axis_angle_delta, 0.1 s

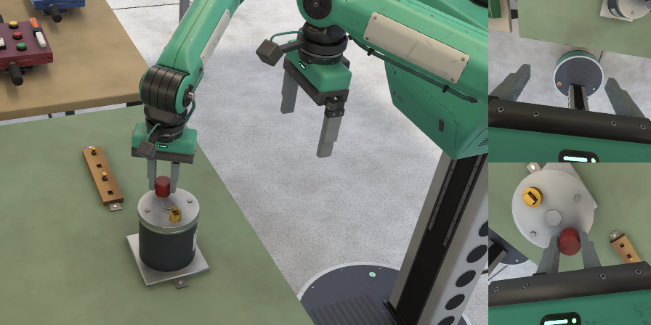R 714 -5 157, 1 -1 -100, 89 -46 1, 29. L 560 205 400, 0 0 -100, 0 -100 0, 110. Camera 1003 870 914, -37 -71 -60, -91 39 10

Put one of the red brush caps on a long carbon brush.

right position: 0.1 -0.1 0.1; rotation: -0.21 -0.63 0.75 0.7; gripper: 4.0
left position: 0.0 0.0 0.0
